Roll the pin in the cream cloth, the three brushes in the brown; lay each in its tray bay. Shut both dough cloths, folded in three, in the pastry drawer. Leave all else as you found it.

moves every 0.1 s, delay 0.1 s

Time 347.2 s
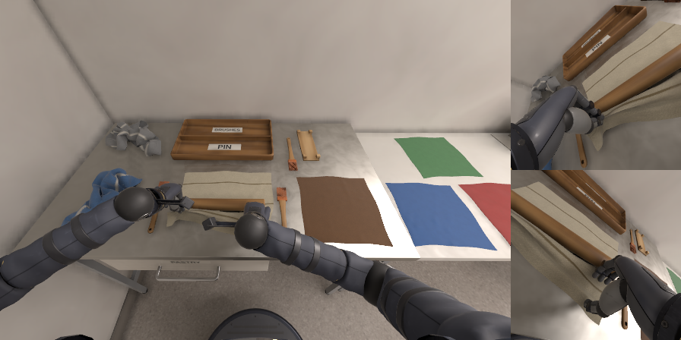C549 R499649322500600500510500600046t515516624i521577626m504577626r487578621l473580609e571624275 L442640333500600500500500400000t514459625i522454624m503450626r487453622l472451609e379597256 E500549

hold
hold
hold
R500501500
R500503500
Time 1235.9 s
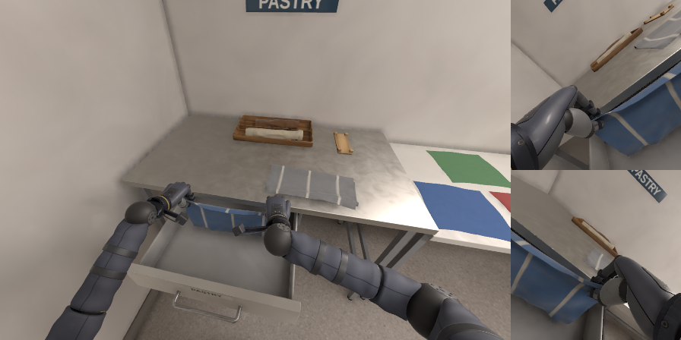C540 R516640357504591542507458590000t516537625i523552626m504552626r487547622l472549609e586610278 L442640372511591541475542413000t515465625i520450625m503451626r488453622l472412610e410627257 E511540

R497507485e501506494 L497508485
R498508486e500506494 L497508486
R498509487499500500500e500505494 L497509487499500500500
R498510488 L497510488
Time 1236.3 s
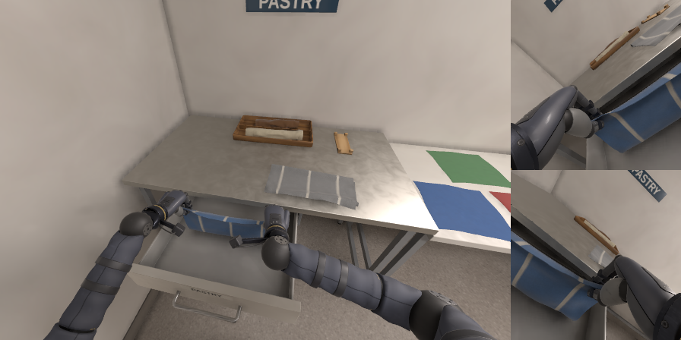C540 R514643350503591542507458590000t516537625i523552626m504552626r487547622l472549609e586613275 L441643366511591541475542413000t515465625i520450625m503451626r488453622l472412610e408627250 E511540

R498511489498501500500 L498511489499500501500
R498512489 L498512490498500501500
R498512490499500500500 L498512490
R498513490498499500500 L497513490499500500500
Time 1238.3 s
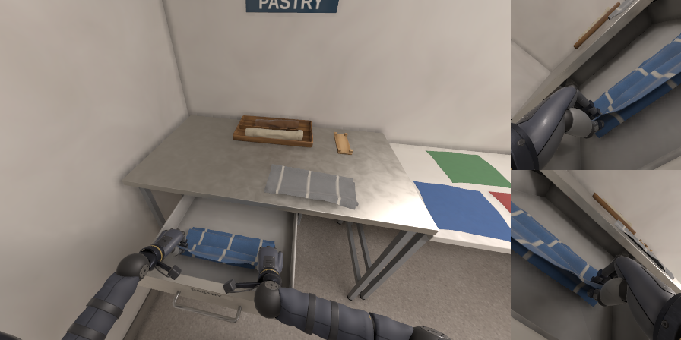C540 R510672329502596527508472596000t516537625i523552626m504552626r487547622l472549609e583623264 L437672344507596527474528408000t515465625i520450625m503451626r488453622l472412610e408626232 E511540

L499504498
R500501499
hold
hold
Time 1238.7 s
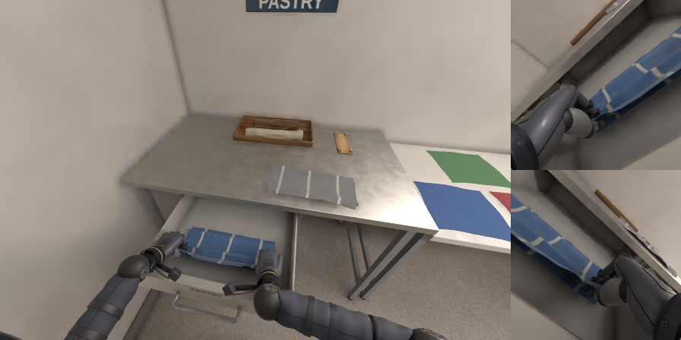C540 R510673327502597526508474596000t516537625i523552626m504552626r487547622l472549609e582623263 L436674343506597525474525407000t515465625i520450625m503451626r488453622l472412610e408626232 E511540

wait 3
R501497500499500500500 L500497499
R501495499 L499495499
R500495499 L499494499499500500500
R500495499499500500500 L499494499
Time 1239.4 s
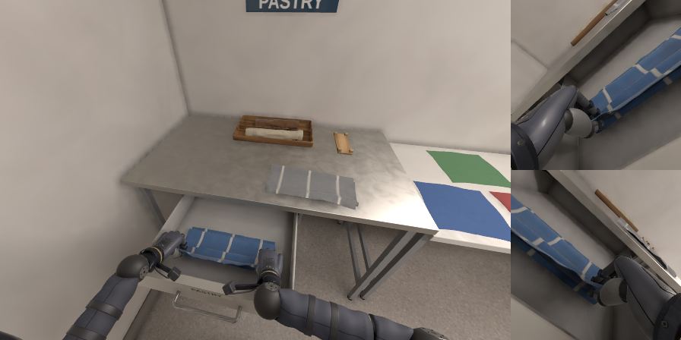C540 R510672327502597525508475596000t516537625i523552626m504552626r487547622l472549609e583623263 L436672343506597524474525407000t515465625i520450625m503451626r488453622l472412610e408626231 E511540

R500494499 L499494499
R501494499499500500500 L500495498499500501500
R501495498 L500495498
R500495498499500500500 L499494498499500500500
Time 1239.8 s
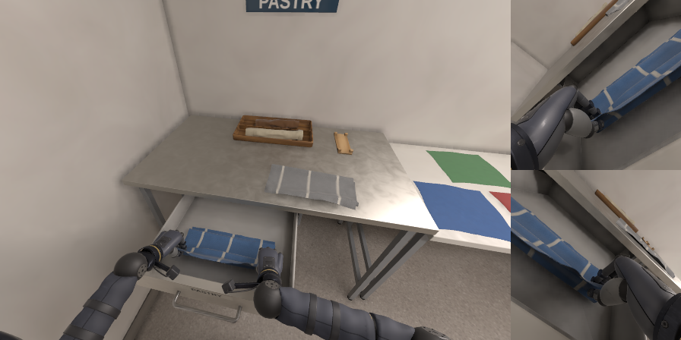C540 R510670327502597524508476597000t516537625i523552626m504552626r487547622l472549609e583623263 L436670342506597523474524406000t515465625i520450625m503451626r488453622l472412610e407626231 E511540

R500495497 L499495497
R500495497498500500500 L499496497499500500500
R500497497 L499496497498500501500
R499498496498500500500 L499497496
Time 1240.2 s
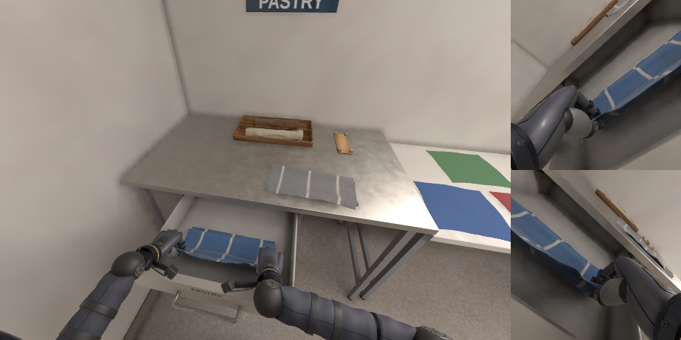C540 R509668325502598522508478597000t516537625i523552626m504552626r487547622l472549609e583623264 L436668341506597521474522406000t515465625i520450625m503451626r488453622l472412610e407625231 E511540

R499500495497500501500 L499499496498500500500
R500501496 L499501496497500500500
R500502496498500500500e501498502 L499502496498500501500
R499504496498500500500 L499503497498500501500
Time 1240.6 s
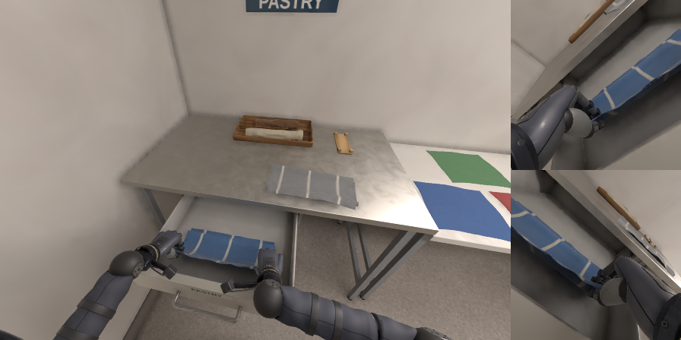C540 R509668323501598519508481598000t516537625i523552626m504552626r487547622l472549609e583623263 L436668339505598518474519405000t515465625i520450625m503451626r488453622l472412610e406625230 E511540

R500504497498500500500 L499504497
R500504496498500500500 L499504497498501501500
R500504497498500500500 L499505496
R499505497498500500500 L499505497498500500500
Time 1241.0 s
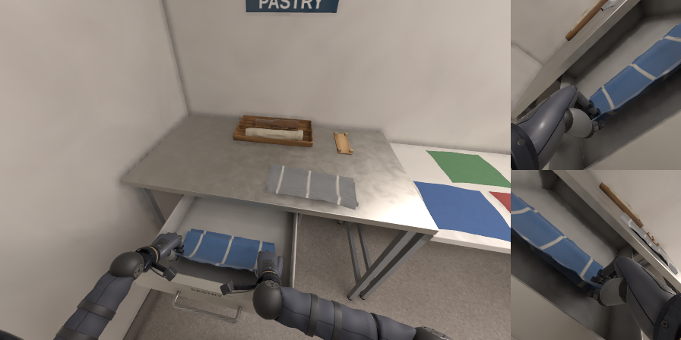C540 R509670322501599516508484598000t516537625i523552626m504552626r487547622l472549609e583623263 L435669337504599515473516405000t515465625i520450625m503451626r488453622l472412610e405624230 E511540

R500505497498500500500 L499505497
R500505497498500500500 L499504497498500501500
R500504497498500500500 L499505496498500501500
R500504497 L499505497
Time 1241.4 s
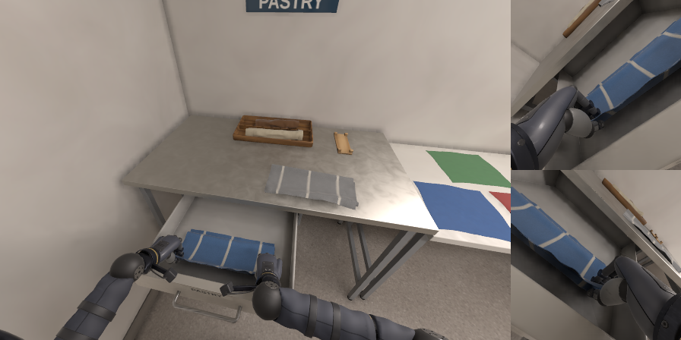C540 R508672321501599513508487599000t516537625i523552626m504552626r487547622l472549609e583623263 L435672336504599513473513405000t515465625i520450625m503451626r488453622l472412610e405624230 E511540

R500505497499500500500 L499505498499500501500
R500505498498500500500 L500505498498500501500
R500504499 L500504498
R500503499 L499503499499500500500
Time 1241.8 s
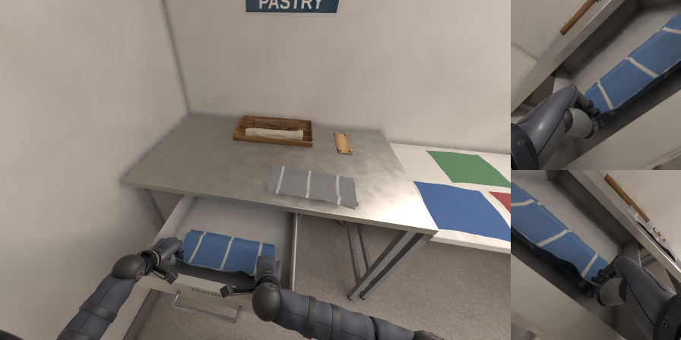C540 R508674319501599510508490599000t516537625i523552626m504552626r487547622l472549609e582624262 L435674334503599511473511404000t515465625i520450625m503451626r488453622l472412610e406624230 E511540

hold
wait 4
Rt503531486i497482492m501492495r500501500l500501500 Lt504470487i499516493m502508496r499498500
Rt501516493i498494497m500501498r500507500l499508501 Lt502484493i500504497m501498498r499494500l500506501
Rt500497498i499509499m500509499r499517500l499515501 Lt501502499i501489501m500487500r498480502l500513501
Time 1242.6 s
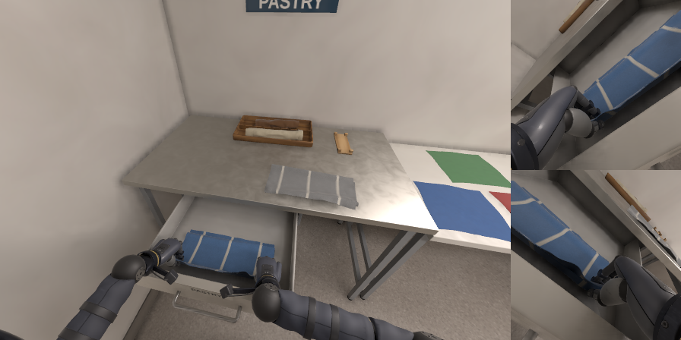C540 R508675319501599510508490599000t516537625i522552626m504552626r487547622l472549609e582624262 L435675334503599510473510404000t515465625i520450625m504451626r488453622l472412610e406624230 E511540

Rt500487499i501515499m500515500r499519500l500517500 Lt500510500i500484501m500484500r500484501l501514500
Rt499485500i500515500m500513500r501514500l501511500 Lt499514500i500483499m500487499r500487499l502511499
Rt499489501i500510500r501507500l501507499 L501500500t499510501i500489499m500491500r500494499l500502499
Rt500497500i500503500l501505499 Lt500503500i500496499m500496500r501495499l500501499
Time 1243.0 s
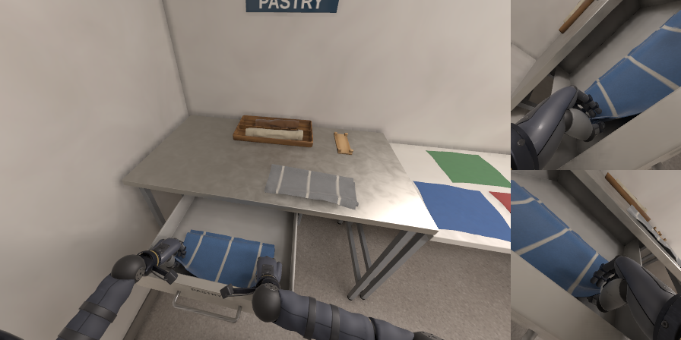C540 R508675319501599510508490599023t515528624i521566625m504566625r487566622l472566610e582624262 L434674334503599510473510404021t515472624i521435626m504436625r487436622l473428610e406624230 E511540

hold
Rt500501500l500502500 Ll500501499
hold
hold
hold
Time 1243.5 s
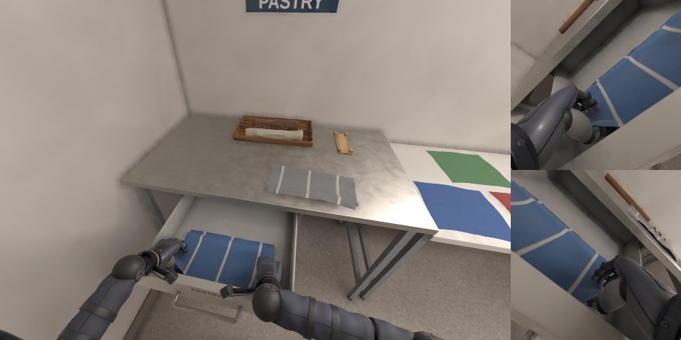C540 R508675319501599510508490599029t515525624i521569625m504569625r488568622l472571609e582624262 L435675334503599510473510404028t515475624i521431625m504432625r488431621l472429609e406624230 E511540

R500500499 L500500499
R499499498 L499499498
R499499497 L499498497
R499498497 L500498497
R500497497 L500497498
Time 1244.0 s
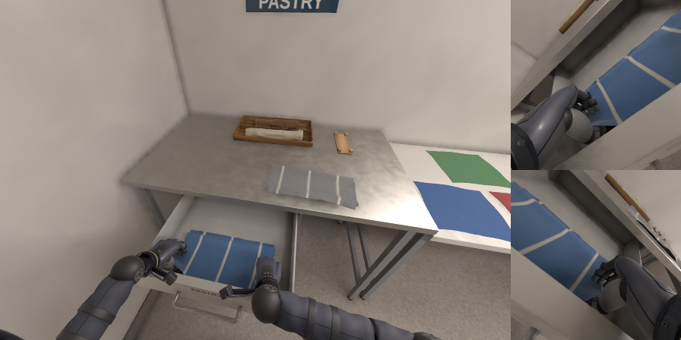C540 R508674318501599510508490599028t515525624i521569625m504569625r488568622l472571609e582624262 L434674333503599510473510404028t515475624i521431625m504432625r488431621l472429609e405624229 E511540

R500496497 L500495497
R500494497 L499494496
R500492496 L499492496
R499489495 L499489495
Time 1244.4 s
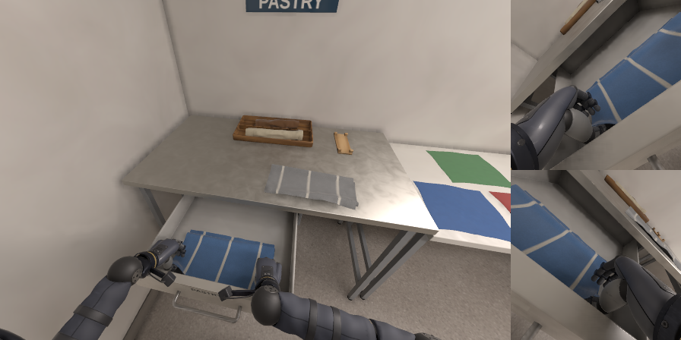C540 R508672317501599510508490599028t515525624i521569625m504569625r488568622l472571609e582624261 L434672332503599510473511404027t515473624i521431625m504432625r488431621l472429609e405623228 E511540

R499487495e501497504 L499487494
R499485496 L499485496t500501500
R500483497 L499483497
R500480499 L500480499
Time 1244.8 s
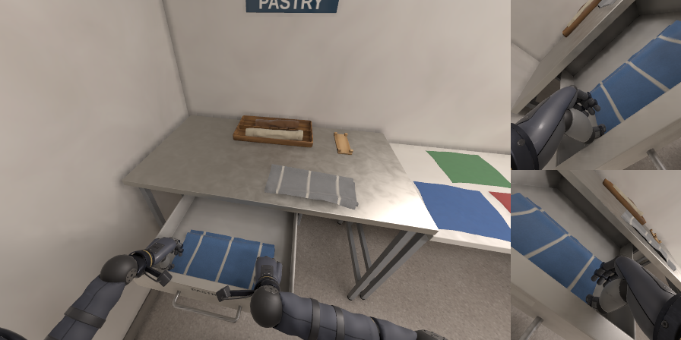C540 R507666315501599510508490599028t515526624i521569625m504569625r488568622l472571609e583624262 L434666330503599510473510404028t515474624i521431625m504432625r488431621l472429609e403622226 E511540

R500478501 L501478501
R500476504 L501476504
R501476506e500493512 L501476506
R501476508 L501476508
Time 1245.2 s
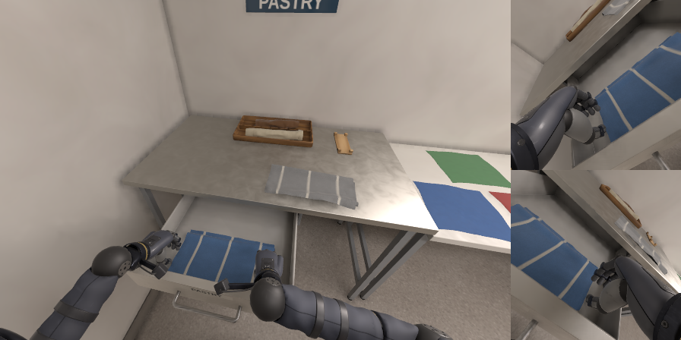C540 R507656316501599510508490599028t515526624i521569625m504569625r488568622l472571609e583622265 L434656331503599510473510404028t515475624i521431625m504432625r488431621l472429609e400620228 E511540

R502478509 L502478509
R502481508 L502481508
R502485507 L502485507
R501490505 L501490506e501502509
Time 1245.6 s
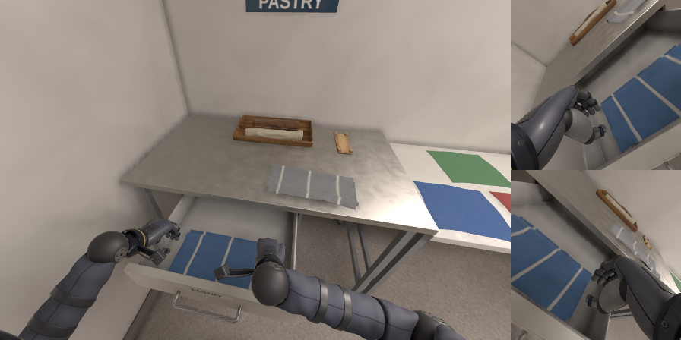C540 R508647319501599510508490599028t515526624i521569625m504569625r488568622l472571609e583619269 L435647335503599510473510404028t515475624i521431625m504432625r488431621l472429609e398620234 E511540

hold
R500499501 L500499500
hold
hold
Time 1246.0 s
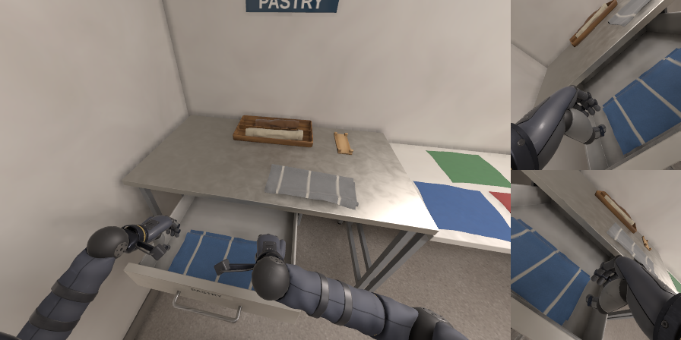C540 R508645321501599510508490599028t515526624i521569625m504569625r488568622l472571609e582618270 L435645336503599510473510404028t515475624i521431625m504432625r488431621l472429609e398620236 E511540

R506495503t500492500i500507500m500507500r500508500l500508500 L505494504t500508500i500492500m500492500r500492500l500492500
R513488508t500483500i500516500m500515500r500515500l500516500 L511488509501501500500t500516500i500484500m500486500r500485500l500484500
R521482513501501500500t500480500i500519500m500519500r500515501l500518499 L517482514t500519500i500481500m500481500r500486501l500481499
R526478517501502500500r500513500 L522478517501501499500t500514500m500486500r500487500
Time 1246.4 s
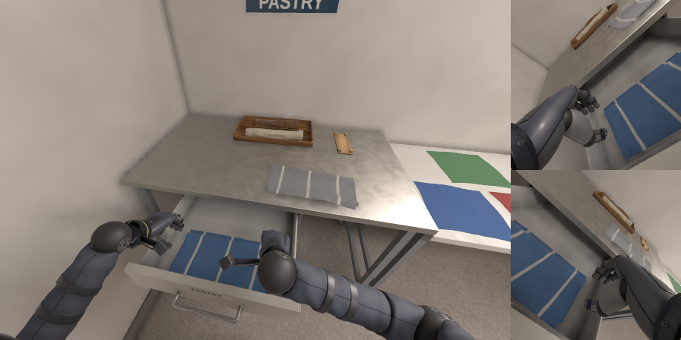C540 R512642323501599511508489599050t515515624i521580626m504579625r488579622l472583610e585617271 L438642338503599511472511405049t515485624i521420625m504422625r488420622l472417610e399621240 E511540

R528478518501502500500r500508499e521485505 L525478519502501499500
R528480518502501500500r500505499e522484504 L526480519502502500500
R529484518501501500500 L526484519
R530488518 L527487519500501500500
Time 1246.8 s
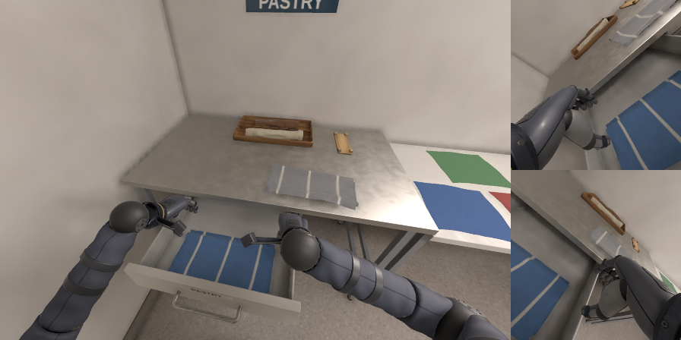C540 R524632331501599513511487599070t515504624i521589626m504589625r487589621l472591608e593611273 L449632347503599513470513405070t515496624i521411625m504411625r488411622l472408608e402623254 E511540

R530490519499501500500 L529490520499501500500
R531492520497501500500 L530492521497501500500
R531493520496501500500 L531493521496501501500
R532493521497501501500 L532493521497501501500
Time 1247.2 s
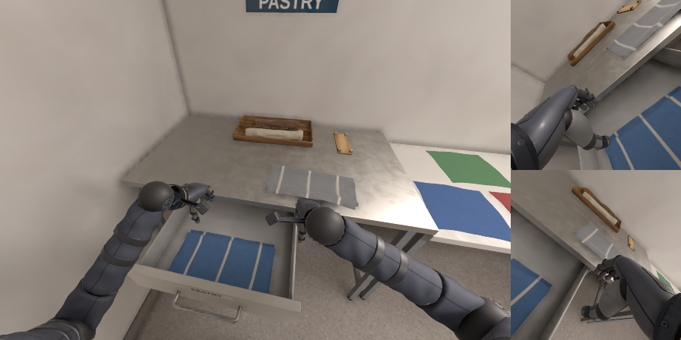C540 R538628339501600509512490599070t515504624i521589626m504589625r487590621l472591608e601606272 L462628356503600509469510405070t515496624i521411625m504411625r488411622l472408608e410624271 E511540

R532494520497501501500 L533494521497501501500
R533495520496501500500 L534495521497501501500
R533495520497501500500e513485500 L535495522497502501500
R532496520497501501500 L535495522497502501500
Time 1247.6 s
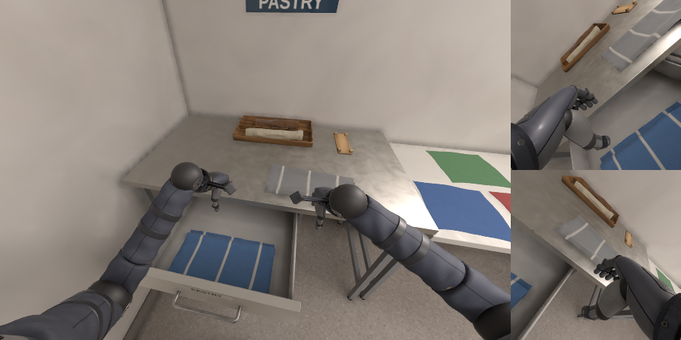C540 R552626348501600504514496599070t515504624i521589626m504589625r487590621l472591608e607601271 L477626365501600504467504406070t515496624i521411625m504411625r488411622l472408608e422622287 E511540

R532496521497501501500 L534496522497501501500
R531497520496501500500 L533497522497501501500
R530498520496501500500 L532498523497501501500
R529499520496501501500 L532500523497501501500
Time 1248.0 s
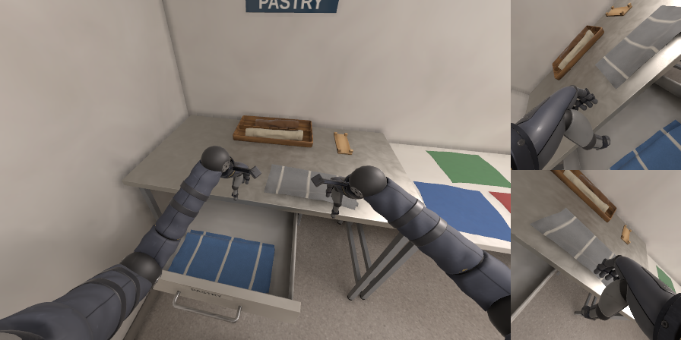C540 R566625357500600498515502599070t515504624i521589626m504589625r487590621l472591608e611596272 L491624375499600499465498406070t515496624i521411625m504411625r488411622l472408608e436617299 E511540

R529501521496501501500 L532501523496501501500e524478524
R529503521495500501500 L532503523495501502500e518471527
R528506520494500500500 L530506525495500502500e520469525
R527508520494501500500 L529508526495500502500e529470520
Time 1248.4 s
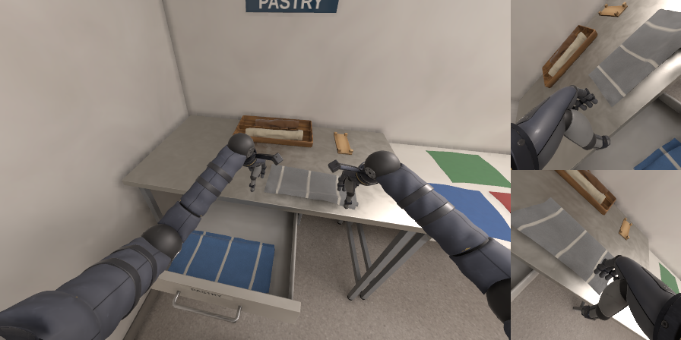C540 R579625366498599490515510598070t515504624i521589626m504589625r487590621l472591608e611591275 L505625385496600491464490407070t515496624i521411625m504411625r488411622l472408608e447607310 E511540

R526510520494501501500 L529510526495500501500
R525511520495501501500 L529511524495501501500
R520510516496500501500 L524510519496501502500
R514507511497500500500 L517507514497500501500
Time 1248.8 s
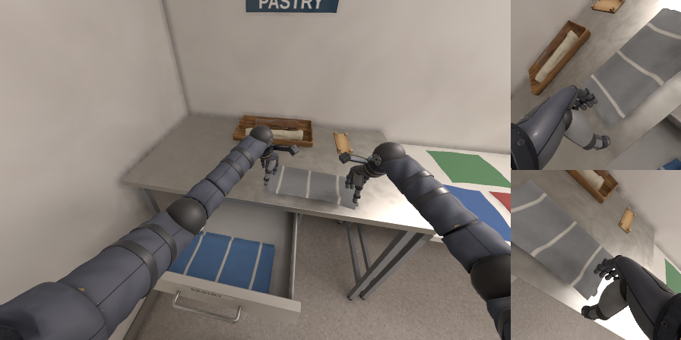C540 R590630374496598481516519597070t515504624i521589626m504589625r487590621l472591608e607588281 L518630395493598483464481409070t515496624i521411625m504411625r488411622l472408608e463592318 E511540

R508503505 L508504507
hold
hold
hold
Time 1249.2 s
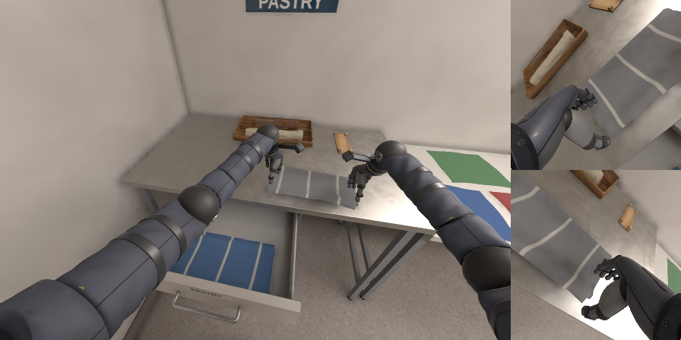C540 R593631377496598479516521596070t515504624i521589626m504589625r487590621l472591608e604586284 L521631398493598481464479409070t515496624i521411625m504411625r488411622l472408608e471584319 E511540

R500502500 L500502500e496499502
R500505501 L500505500e496499502
R499508500 L499508500e498500501
R498509500 L499510500e499501500
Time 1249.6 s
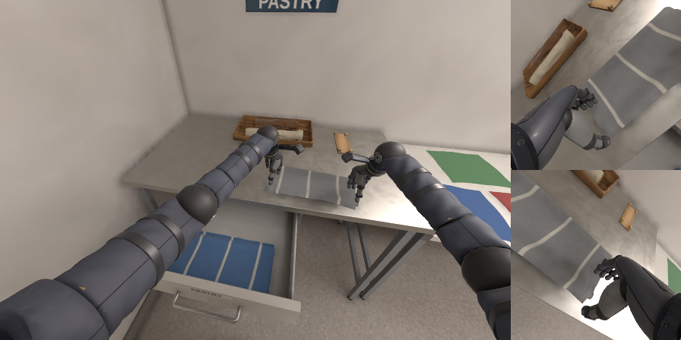C540 R593633377496598479516521596070t515504624i521589626m504589625r487590621l472591608e604586284 L521633398493598481464479409070t515496624i521411625m504411625r488411622l472408608e470584320 E511540

R499511500 L500510500e499500500
R499511500 L501510500
R499510500 L500511500
R499510500 L500511499
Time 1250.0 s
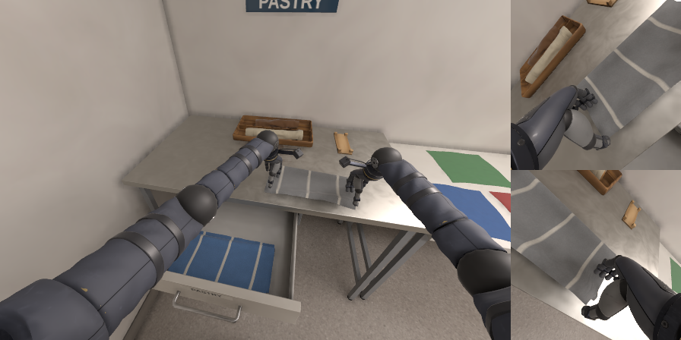C540 R592637377497598479516521596070t515504624i521589626m504589625r487590621l472591608e603588284 L521637398493598481464479409070t515496624i521411625m504411625r488411622l472408608e470584320 E511540

R499508500 L500508499e499499501
R499506500 L500505500e498497502
L499502501
hold
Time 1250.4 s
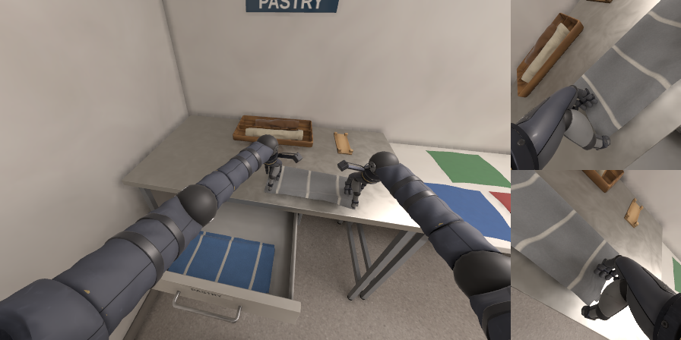C540 R592641377496598479516521596070t515504624i521589626m504589625r487590621l472591608e602589284 L521640398493598481464479409070t515496624i521411625m504411625r488411622l472408608e470584320 E511540

hold
hold
R500501500 L500501499
L500502499
R500502499 L500503500
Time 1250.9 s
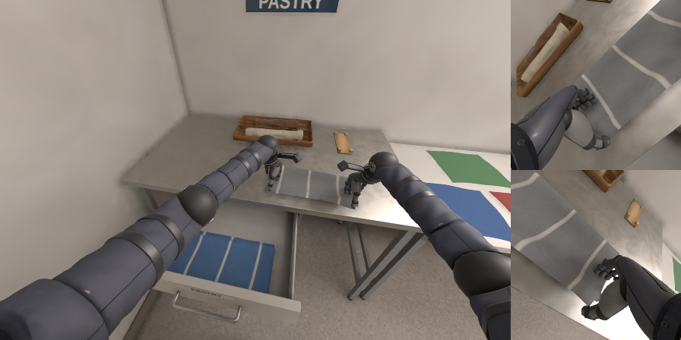C540 R592641377497598479516521596070t515504624i521589626m504589625r487590621l472591608e602589284 L521641398493598481464480409070t515496624i521411625m504411625r488411622l472408608e470584320 E511540

L500504500
R500502500 L500505500
hold
L499505499
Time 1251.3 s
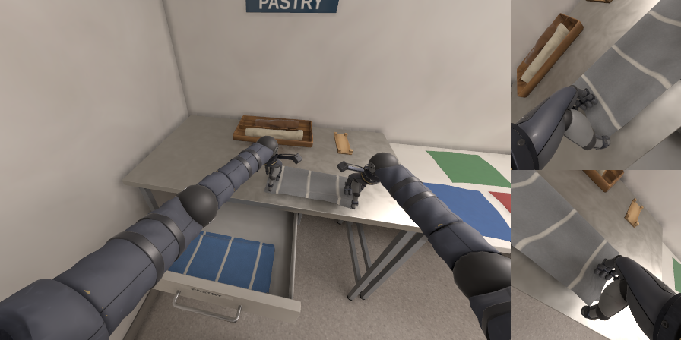C540 R592641377497598480516520597070t515504624i521589626m504589625r487590621l472591608e602590284 L521641399493598482464480409069t515496624i521412625m504412625r488411622l472408608e470584320 E511540

R500503500m501501501 Lm500498501
hold
hold
L499505498i501498501m500498501
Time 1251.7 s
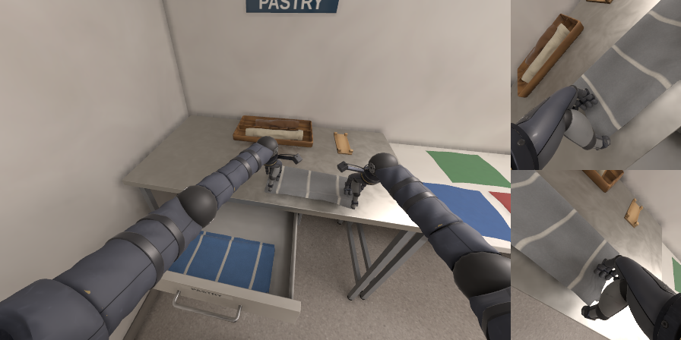C540 R592641377497598480516520597070t515504624i521589626m504589625r487590621l472591608e602590284 L521641399493598482464481409069t515496624i521411625m504411625r488411622l472408608e470584320 E511540

R499503498 L499506496
R499503495 L498506493m500498501
R499504493 L497506490i501499500
R499504491 L497506488
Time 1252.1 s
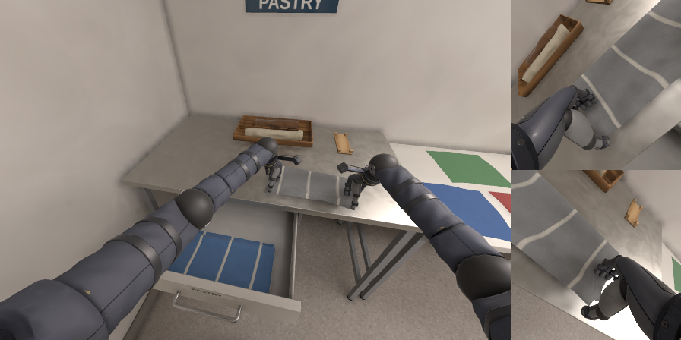C540 R592641376497598480516520597070t515504624i521589626m505589625r487590621l472591608e603590283 L521641397493598483464481409071t515496624i521409626m504409625r488411622l472408608e468587320 E511540

R498504489 L496506486i500501499
R498504489m499501500 L495506485
R498504488 L496506485m500501501
R498504488 L496505484
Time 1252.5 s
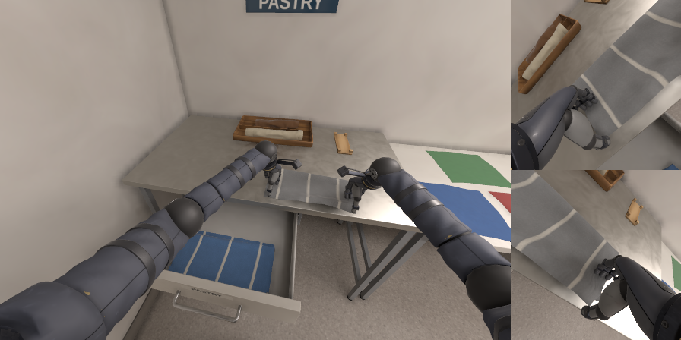C540 R591641372497598481516520597071t515504624i521589626m504590625r487590621l472591608e606592280 L520641391493598483464482409071t515496624i521410625m504409625r488411622l472408608e461593318 E511540

R498504488m500500501 L496505484
R498504488 L496505484
R498504487 L496505485
R498504487m500499501 L496505485
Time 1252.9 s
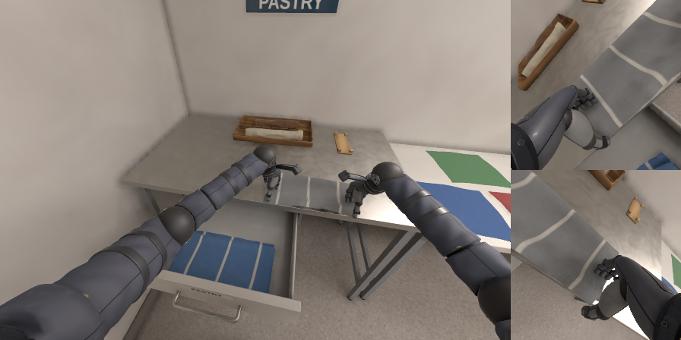C540 R590641366497598481516519597071t515504624i521589626m504590625r487590621l472591608e610594276 L518641385493598483464481409070t515496624i521411625m504410625r488411622l472408608e455597316 E511540

R498504488 L496505485
R498504489 L496505486m500501500
R499504489 L496505486
R498503490 L496505487
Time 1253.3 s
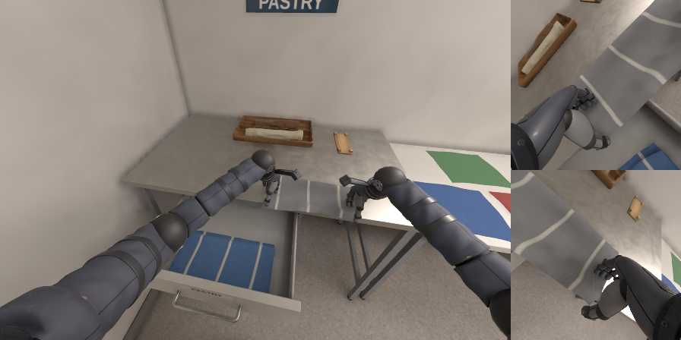C540 R589641361497598481516519597070t515504624i521589626m504589625r487590621l472591608e612595272 L517641379493598483464481409070t515496624i521411625m504411625r488411622l472408608e451601314 E511540

R499503491 L497505489
R499504493 L498504491m500500501
R499504495 L498504493
R500504496m501500501 Li500500501
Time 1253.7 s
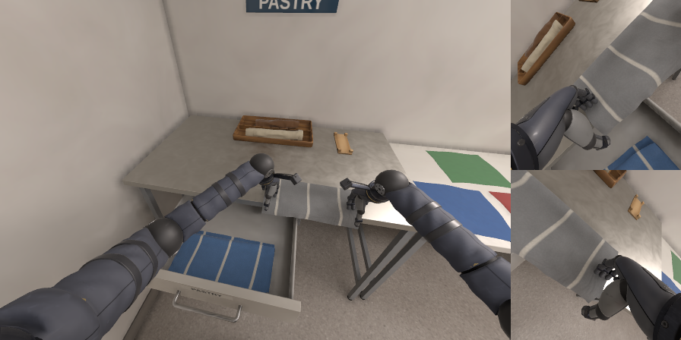C540 R588641358497598481516520597070t515504624i521589626m504589625r487590621l472591608e614596269 L516641375493598482464481409070t515496624i521411625m504411625r488411622l472408608e448604313 E511540

L499505498m500499501
hold
hold
R500504500
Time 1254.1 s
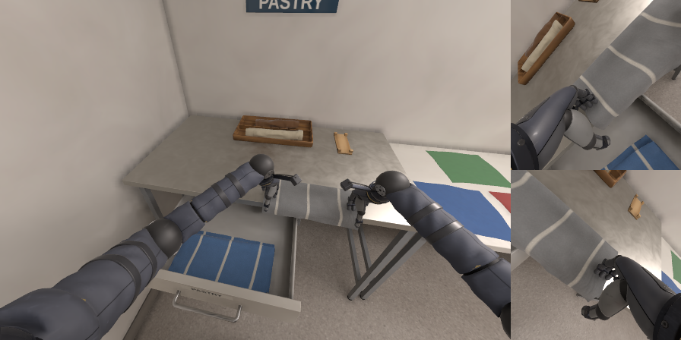C540 R588641358497598481516520597070t515504624i521589626m504589626r487590621l472591608e615596268 L516641374493598482464481409070t515496624i521410626m504411625r488411622l472408608e448604312 E511540

Rm500501500 Li500500499
hold
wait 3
R499501499t500497500i500504500m499504501r500503500l500503499 L498502498t500503500i500497500m500496501r500496500l500498499
R499498499t500494500i500508499m499508500r500506500l500505498 L497499497t500506500i500494501m500492501r500494500l500496498
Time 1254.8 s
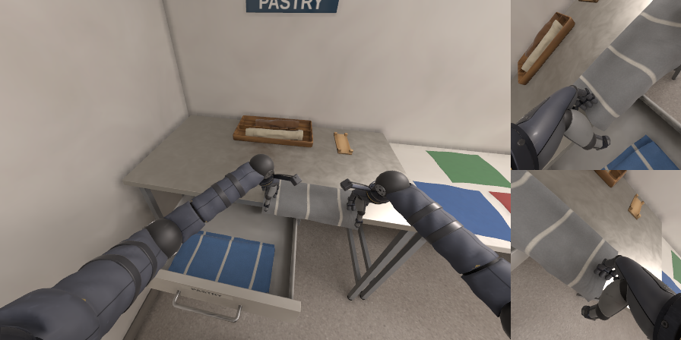C540 R588641358497598480516520597070t515504624i521589626m504589625r487590621l472591608e614596268 L516641374493598482464481409070t515496624i521411625m504411625r488411622l472408608e448604312 E511540

R499495499i500507500m500509500 L497496496i500495500m500492500l500496499
R499493498i500503500m500508500l500503499 L497494496m500493500l500497499
R499494498502500500500m500502500 L497495496502500499500
R499497497506500499500i500499500m500498500 L498498496505500498500m500501499
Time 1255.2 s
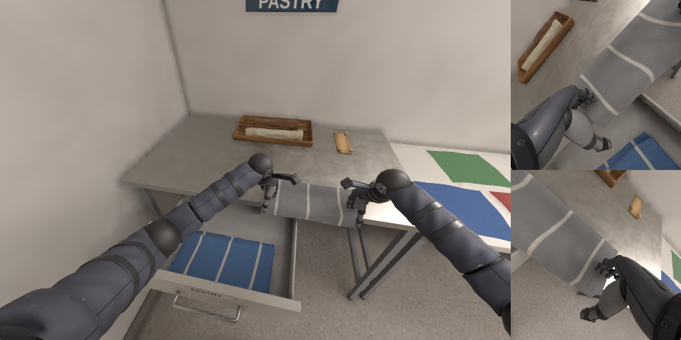C540 R588639356497598479516521596084t515498624i521597625m504598625r487595622l472596606e615595268 L515639372493598481464480409083t515502624i521405625m504402626r488405622l472404607e446604312 E511540

R499500496509500499500i500499500m500497500 L498501496508499497500m500503499
R499503496511500498500 L499503496511499497500
R500504496512500498500 L499504496512499496500
R499505496513500498500m500499500 L499505496512500496500m500501500
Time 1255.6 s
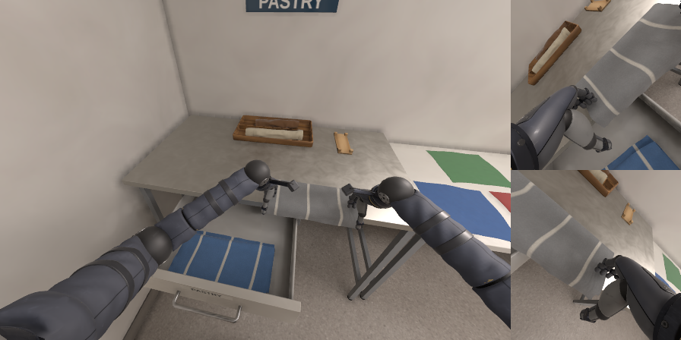C540 R587639356499600492517508598083t515498624i521595625m504596625r487596622l472596606e618597262 L514640371497600493464492407083t515502624i521405625m504404625r488405622l472404606e441608308 E511540

R500506497513500498500 L499506497512500496500
R499506497512500498500 L499507497511499495500
R500506498512500498500 L499506498511499495500
R500506499513500498500 L499506498512499496500
